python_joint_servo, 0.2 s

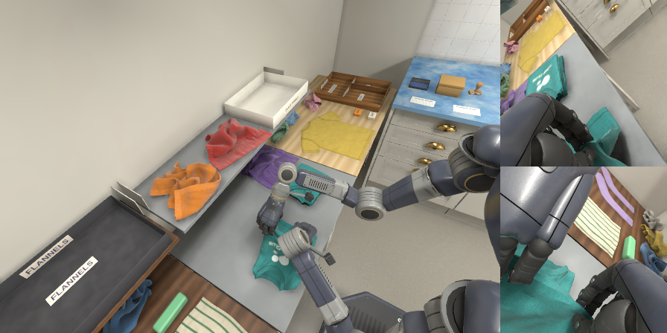R joints -13 44 -3 59 36 -89 -72, 548 23 136, 7 0 -100, 0 100 0, 3, tips 16 43 122, 21 60 125, 4 61 125, -13 56 122, -27 58 109. L joints 22 25 -45 96 49 -91 -57, 416 23 135, 7 0 -100, 0 100 0, 0, tips 16 -44 122, 20 -58 125, 4 -59 125, -13 -55 122, -27 -56 109. Torso joints 666. Base. Camera 299 446 978, 43 -56 -71, -84 -54 -8
right.servo_j([-0.226, 0.770, -0.048, 1.036, 0.634, -1.549, -1.258])
right.gripper.move(0.003)
right.move_thumb(0.016, 0.043, 0.122)
right.move_index(0.021, 0.060, 0.125)
right.move_middle(0.004, 0.061, 0.125)
right.move_ring(-0.013, 0.056, 0.122)
right.move_little(-0.027, 0.058, 0.109)
left.servo_j([0.384, 0.432, -0.777, 1.683, 0.858, -1.588, -0.997])
left.gripper.move(0.000)
left.move_thumb(0.016, -0.044, 0.122)
left.move_index(0.020, -0.058, 0.125)
left.move_middle(0.004, -0.059, 0.125)
left.move_ring(-0.013, -0.055, 0.122)
left.move_little(-0.027, -0.056, 0.109)
torso.move(0.666)
base.move(0.000, 0.000, 0.000)

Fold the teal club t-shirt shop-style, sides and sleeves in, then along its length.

right.servo_j([-0.225, 0.780, -0.048, 1.063, 0.635, -1.570, -1.243])
right.gripper.move(0.000)
right.move_thumb(0.017, 0.055, 0.117)
right.move_index(0.020, 0.050, 0.121)
right.move_middle(0.005, 0.056, 0.123)
left.servo_j([0.378, 0.451, -0.768, 1.707, 0.868, -1.607, -0.975])
left.move_thumb(0.018, -0.056, 0.117)
left.move_index(0.020, -0.049, 0.122)
left.move_middle(0.005, -0.055, 0.123)
left.move_ring(-0.013, -0.054, 0.122)
